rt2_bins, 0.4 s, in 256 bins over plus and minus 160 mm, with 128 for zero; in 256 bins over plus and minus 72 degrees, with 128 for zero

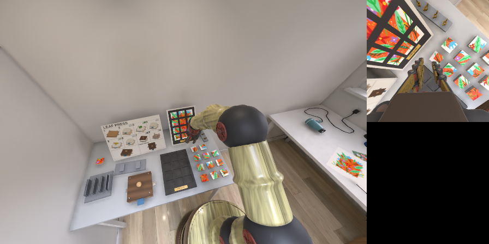R 591 89 137, 23 0 -97, -55 -83 -13, 24. Base. Camera 56 188 925, 68 -4 -73, -6 -100 0

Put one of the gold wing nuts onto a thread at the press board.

0 175 55 93 130 147 80 208 128 128 128
